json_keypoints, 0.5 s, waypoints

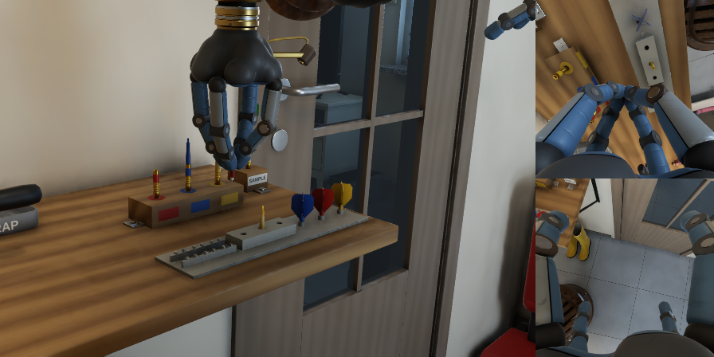R 592 -309 250, 56 31 -77, -5 -91 -40, 195, tips 0 -110 179, 109 0 179, 0 109 179, -109 0 179. L 642 199 111, 0 0 -100, -72 -69 0, 0, tips 0 8 178, 10 0 179, 1 -11 179, -9 0 179. Base. Camera -262 566 363, 87 -41 -28, -41 -91 4
{"right": {"points": [524.6, -346.6, 342.2, 597.2, -211.2, 293.4, 585.8, -407.8, 206.2], "thumb": [0.0, -109.6, 178.9], "index": [109.4, 0.0, 179.0], "middle": [0.0, 109.4, 179.0], "ring": [-109.4, 0.0, 179.0]}, "left": {"points": [642.6, 199.2, 231.1, 635.1, 192.4, 111.1, 649.5, 206.3, 111.0], "thumb": [0.0, 8.3, 178.3], "index": [10.5, 0.2, 178.6], "middle": [0.5, -10.8, 178.9], "ring": [-8.7, 0.1, 179.0]}, "base": [0.0, 0.0, 0.000]}

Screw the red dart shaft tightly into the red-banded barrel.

{"right": {"points": [524.5, -346.4, 342.2, 597.2, -211.0, 293.3, 585.9, -407.8, 206.3]}, "left": {"points": [682.7, 247.9, 250.5, 683.7, 238.0, 130.5, 681.3, 257.8, 130.5], "thumb": [0.0, -10.7, 165.3], "index": [-17.8, 0.1, 158.2], "middle": [0.4, 18.8, 158.3], "ring": [20.5, 0.1, 157.6]}, "base": [0.0, 0.1, 0.000]}
